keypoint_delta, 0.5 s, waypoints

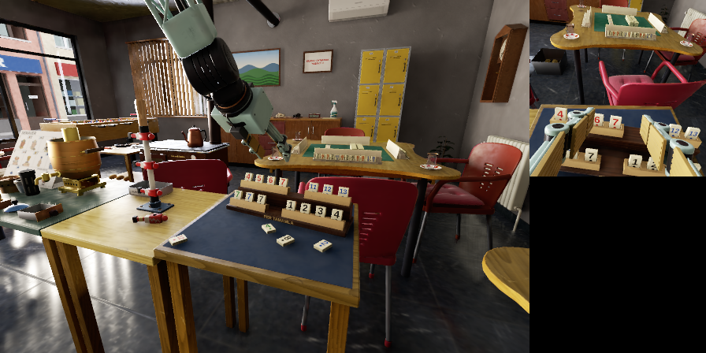R 23 149 752, 38 64 67, 87 -1 -49, 80. Base. Camera 370, 0 29 96, 100 1 0

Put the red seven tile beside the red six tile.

R501501501499500499499501500 B500500500
